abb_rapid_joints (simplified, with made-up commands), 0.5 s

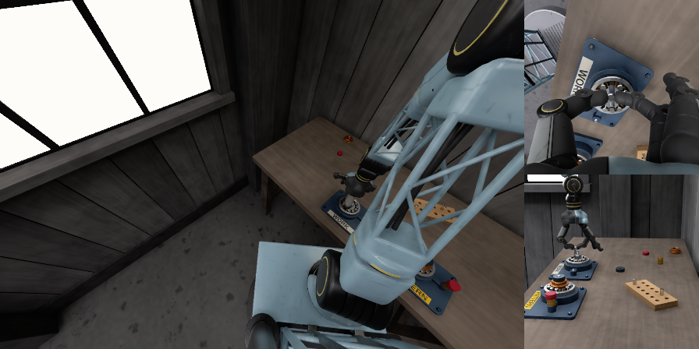R joints 14 20 -9 140 8 20 -7, 439 -152 948, -1 0 -100, 93 -38 0, 7, tips 0 -17 157, 30 95 176, 0 14 159, -30 106 171. Torso joints 548. Base. Camera 13 209 1689, 58 5 -81, 9 -100 0
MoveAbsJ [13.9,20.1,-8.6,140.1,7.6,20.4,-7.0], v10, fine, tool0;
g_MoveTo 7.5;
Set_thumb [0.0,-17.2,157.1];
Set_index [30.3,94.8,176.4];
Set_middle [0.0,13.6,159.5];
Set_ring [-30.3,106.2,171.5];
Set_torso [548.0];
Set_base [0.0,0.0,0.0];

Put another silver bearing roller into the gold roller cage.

MoveAbsJ [14.7,21.4,-7.8,140.5,8.3,18.3,-7.8], v30, fine, tool0;
g_MoveTo 0.0;
Set_thumb [0.0,-11.0,154.3];
Set_index [30.3,94.7,176.4];
Set_middle [0.0,3.6,154.4];
Set_ring [-30.3,107.8,170.8];
